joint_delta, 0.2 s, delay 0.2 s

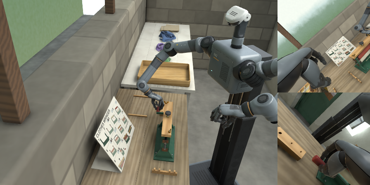R joints 51 59 -94 65 -49 79 18, 407 -260 111, -5 25 -97, -90 41 15, 13, tips 17 33 123, 25 63 124, 6 62 124, -14 43 57. L joints 39 145 -74 118 13 50 76, 407 434 512, 22 -19 -96, -74 60 -29, 26, tips 16 -18 124, 26 -75 125, 6 -44 75, -13 -40 67. Torso joints 825. Base. Camera 1028 1175 1225, -26 -80 -53, -95 30 2

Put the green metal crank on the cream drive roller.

R500499500500501499501501t500499500i500501500m500501500r500500500 L500500500499500500500499t500500500i500500500m500500500r500500500 B500500500
